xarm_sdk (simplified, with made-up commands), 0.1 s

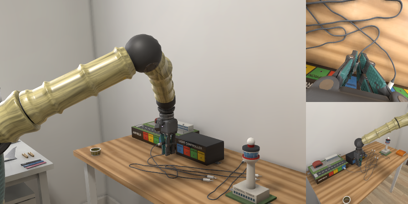R 812 -309 45, 0 0 -100, 21 98 0, 10. Camera -357 -1248 594, 74 64 -21, 65 -76 -5
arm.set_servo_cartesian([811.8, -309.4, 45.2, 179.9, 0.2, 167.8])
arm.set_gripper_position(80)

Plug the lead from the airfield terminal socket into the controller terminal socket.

arm.set_servo_cartesian([816.7, -310.8, 42.6, 180.0, 0.4, 167.9])
arm.set_gripper_position(0)
